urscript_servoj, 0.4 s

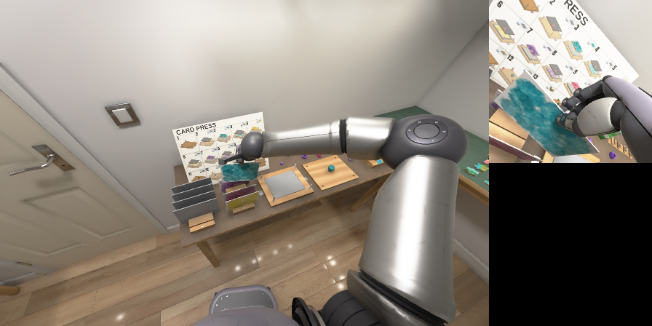R joints 125 31 50 109 74 47 -97, 530 -27 1034, -1 7 -100, 100 8 -1, 0, tips 13 36 104, 20 44 105, 3 44 104, -8 35 48. Torso joints 826. Base. Head -5 49. Camera 129 -8 1496, 66 -6 -75, -9 -100 0
servoj([2.1858, 0.5348, 0.8756, 1.9019, 1.2921, 0.8133, -1.6970])
rq_move(255)
set_thumb([0.013, 0.036, 0.104])
set_index([0.020, 0.044, 0.105])
set_middle([0.003, 0.044, 0.104])
set_ring([-0.008, 0.035, 0.048])
set_torso([0.826])
set_base([0.000, 0.000, 0.0000])
set_head([-0.0875, 0.8505])

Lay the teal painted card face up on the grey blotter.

servoj([2.2768, 0.6785, 0.8616, 1.9700, 1.3873, 1.0358, -1.1279])
set_thumb([0.015, 0.056, 0.094])
set_index([0.017, 0.034, 0.100])
set_middle([0.004, 0.035, 0.099])
set_base([0.000, 0.000, 0.0001])
